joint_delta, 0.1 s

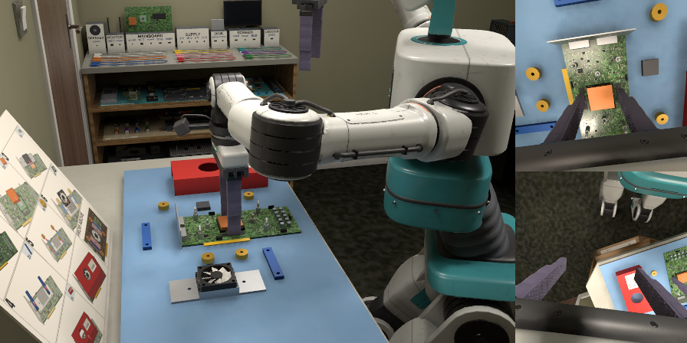R joints 145 38 -106 106 -44 98 -115, 339 -155 1126, 0 0 -100, 0 100 0, 128. L joints 100 50 -99 112 -84 86 90, 422 209 882, 0 0 -100, 48 -88 0, 62. Torso joints 297. Base. Camera 137 1061 1393, 24 -88 -41, -97 -26 0

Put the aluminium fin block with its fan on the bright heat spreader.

L504500502500504504500500 B500500500
